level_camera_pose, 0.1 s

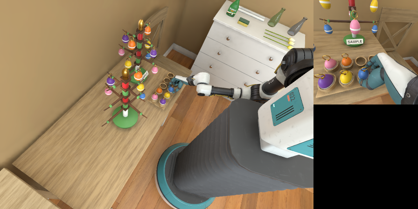R 242 860 667, -43 86 -26, -50 1 87, 21, tips 15 20 125, 15 70 126, 6 43 74, -10 40 65, -22 39 59. Base. Camera 904, 14 84 52, 99 -16 0
R561715417457586474450501587021t500500500i500500500m500500500r500500500l500500500 B500500500

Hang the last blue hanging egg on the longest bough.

R561715417457586474450501587006t501504499i501494498m500500497r500500498l501500498
